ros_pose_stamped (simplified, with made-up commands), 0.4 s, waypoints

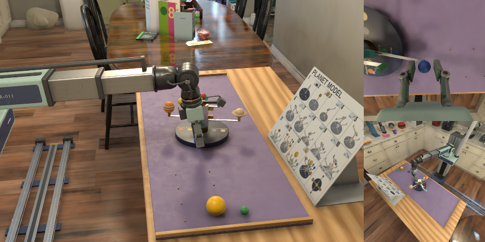R 811 -128 84, 14 -2 -99, 0 -100 2, 44. Camera 594 -1371 819, 12 88 -47, 99 -14 -2
pose: {position: {x: 0.8110, y: -0.1283, z: 0.0841}, orientation: {x: 0.997, y: -0.001, z: 0.072, w: 0.008}}
gripper: {position: 0.0440}

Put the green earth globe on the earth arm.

pose: {position: {x: 0.8181, y: -0.1538, z: 0.1358}, orientation: {x: 0.998, y: -0.001, z: 0.067, w: 0.005}}
